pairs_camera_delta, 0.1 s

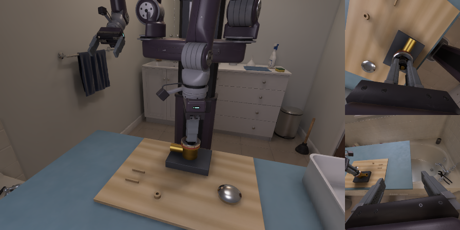R -269 -245 704, -15 86 -48, -99 -10 14, 94. L 57 59 537, -1 91 42, -2 -42 91, 20. Base. Camera 1240, 1 -91 -42

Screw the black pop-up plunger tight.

R: position x=+0 y=+0 z=+0 | L: position x=+0 y=+1 z=+0 rotation rx=-0.3 ry=+25.0 rz=+11.5 grip=-6 | base forward=+0 left=+0 turn_left=+0.0
